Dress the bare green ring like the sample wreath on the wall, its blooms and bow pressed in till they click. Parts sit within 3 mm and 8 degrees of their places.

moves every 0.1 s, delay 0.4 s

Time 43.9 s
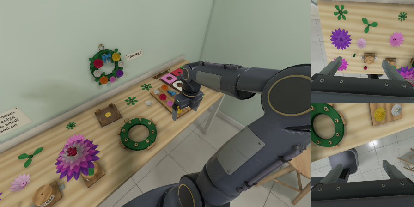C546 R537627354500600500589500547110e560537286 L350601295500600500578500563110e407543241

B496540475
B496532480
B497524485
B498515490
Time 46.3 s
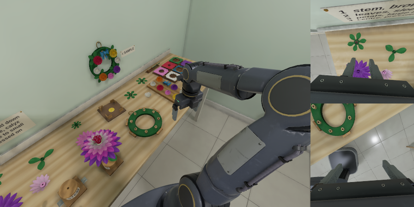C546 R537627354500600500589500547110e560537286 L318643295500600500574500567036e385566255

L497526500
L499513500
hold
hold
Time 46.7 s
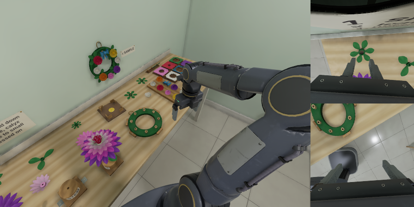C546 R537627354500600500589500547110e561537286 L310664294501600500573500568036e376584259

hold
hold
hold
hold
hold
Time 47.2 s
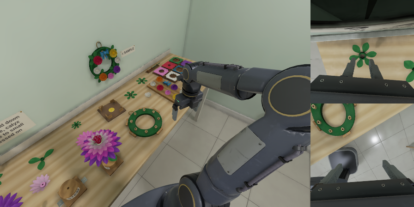C546 R537627354500600500589500547110e561537286 L309668295500600500573500568036e375586259

L502506500
L502514499
L502520499
L502520499
L502517499
L501514499
hold
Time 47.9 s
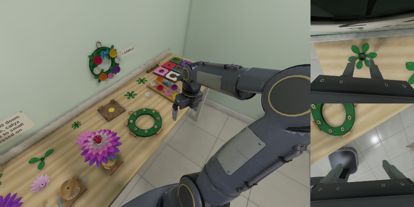C546 R537627354500600500589500547110e560537286 L309672295500600500573500568036e375587260

hold
L501499499
L501499499500500501486
hold
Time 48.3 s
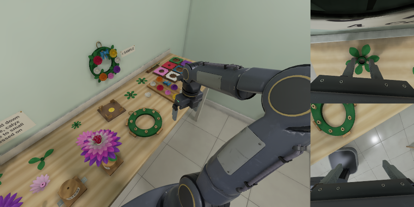C546 R537627354500600500589500547110e561537286 L310679295500600500573500568036e374591260

L501499500
hold
hold
hold
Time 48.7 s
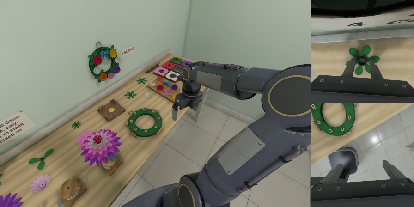C546 R537627354500600500589500547110e561537286 L310679295500600500573500568036e374591260

hold
hold
L501487499
L501473499
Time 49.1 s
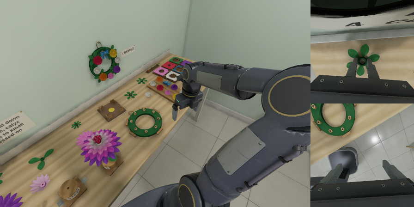C546 R537627354500600500589500547110e561537286 L310679295499600500573500568025e374591260

L500458500
L501451500
L501447500
L501449499
L501460499
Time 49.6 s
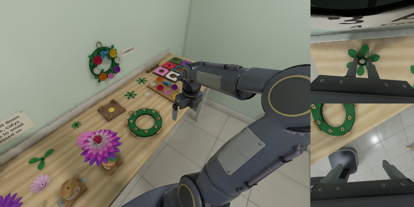C546 R537627354500600500589500547110e561537286 L310674295499600500573500568025e375588260

L501472499
L501485499
hold
hold
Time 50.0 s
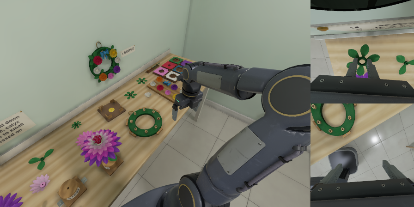C546 R537627354500600500589500547110e560537286 L309652295499600500573501568025e378579258

hold
hold
hold
hold
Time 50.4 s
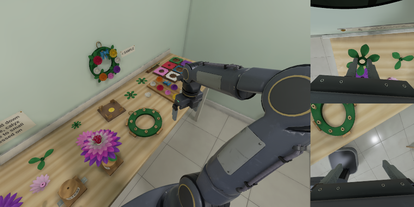C546 R537627354500600500589500547110e561537286 L310646295499600500573500568025e379578258

hold
B500498501
B501493505
L501499500 B502484510
B503475516
B504467521
B505460527
B506454531
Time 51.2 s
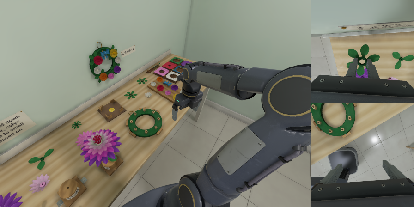C546 R537627354500600500589500547110e561537286 L310647295500600500573500568025e379578258

B508447536
B509440540
B509436543
B510432545
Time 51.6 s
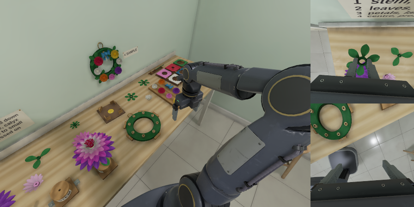C546 R537627354500600500589500546110e561537286 L310647295499600500573500568025e379578258

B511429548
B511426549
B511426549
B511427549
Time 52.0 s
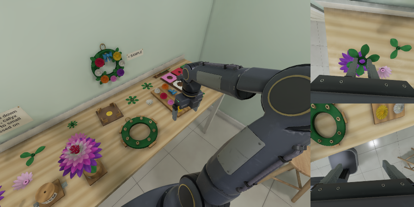C546 R537627354500600500589500546110e558537283 L310647295499600500573500568025e376578258

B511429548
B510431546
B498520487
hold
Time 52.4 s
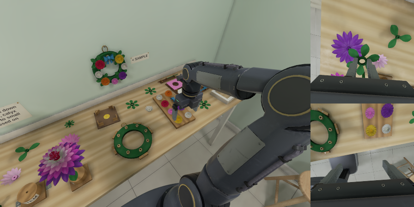C546 R536627354500600500589500547110e560537286 L309646295499600500573500568022e378578258

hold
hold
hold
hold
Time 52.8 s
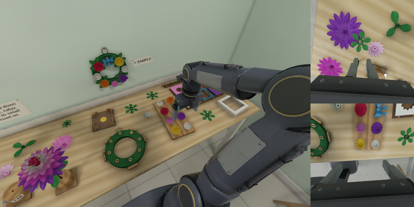C547 R533629351498600498589503546110e554537280 L306643292497600499573503568022e371578253

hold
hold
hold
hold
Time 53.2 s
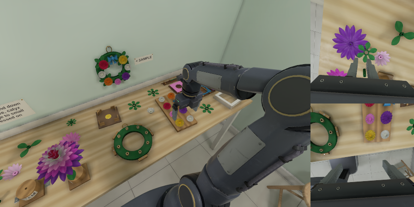C546 R538627354501600500589499547110e562537286 L311647296500600500573500568022e380578258

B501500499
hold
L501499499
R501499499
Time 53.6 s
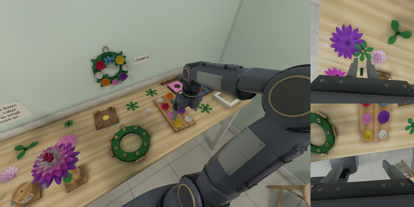C546 R537627354500600500589500546110e561537286 L309647295499600500573500568022e378578258

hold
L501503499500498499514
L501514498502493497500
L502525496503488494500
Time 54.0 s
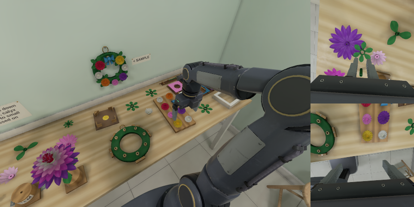C546 R537627354500600500589500547110e561537286 L310647295499600500573500568022e379578258

L503531495504485493500
L502532496504484493500
L502527496504486494500
L502521497503490495500
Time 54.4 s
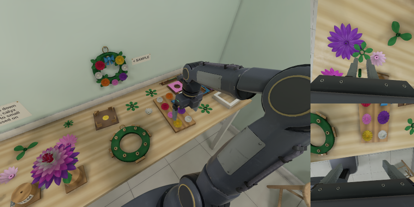C546 R537627354500600500589500547110e560537286 L310652294504600502567496575032e376581257

L501509498502495497500
hold
hold
hold
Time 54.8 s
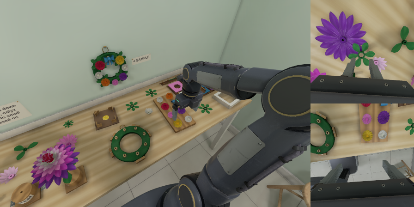C546 R537627354500600500589500547110e561537286 L310664293512599509550487586036e373588255

L501499499
hold
L501505500
L501512500
L502517500
L503518500500500501500
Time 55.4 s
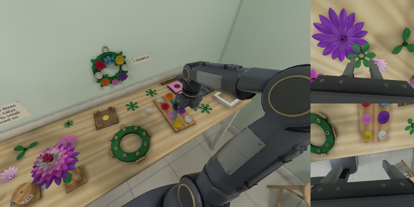C546 R537627354500600500589500547110e561537286 L310665293513599510549485586036e372589255

L504516500
L504513500
L502507500
hold
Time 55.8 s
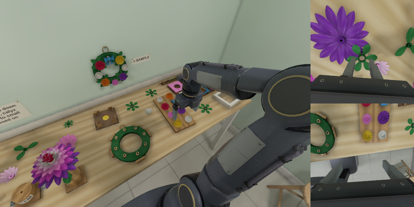C546 R537627354500600500589500547110e561537286 L311671293512599510549486586036e372591255

hold
L501498499500500500486
hold
hold
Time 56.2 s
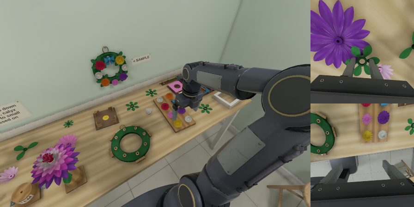C546 R537627354500600500589500547110e561537286 L311675293512599509549486586036e372591256

hold
hold
hold
hold
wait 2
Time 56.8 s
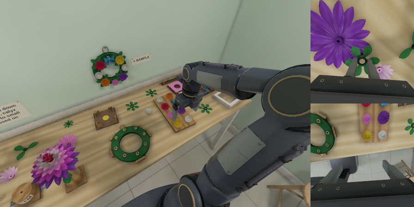C546 R537627354500600500589500547110e561537286 L311675293512599509549486586026e372592256

hold
L501499499
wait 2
L501488499
L501476499
L502466498500500503500
L504463496499500507500
L506456495498501512500
L507455494497500514500
L506462495498500512500
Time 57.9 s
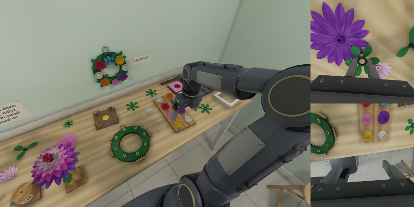C546 R537627354500600500589500547110e561537286 L311669293512599510549486586026e373586255

L505474496499500508500
L502487498499500504500
L501495499
hold
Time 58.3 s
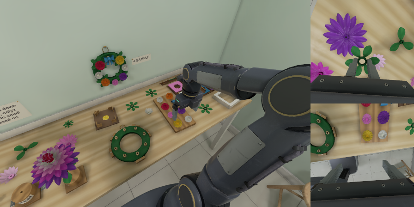C546 R537627354500600500589500547110e560537286 L313653291497600507551495586026e381570253

L501499499
B500500501
B501493507
B503479518
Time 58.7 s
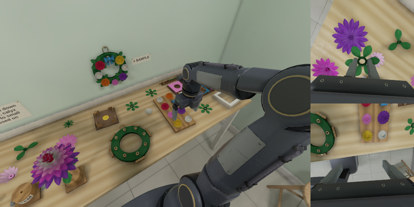C546 R537627354500600500589500547110e560537286 L314646290489599506551500586026e386563252

L502499500500500501500 B506463530
B509451540
B511444547
B511440551
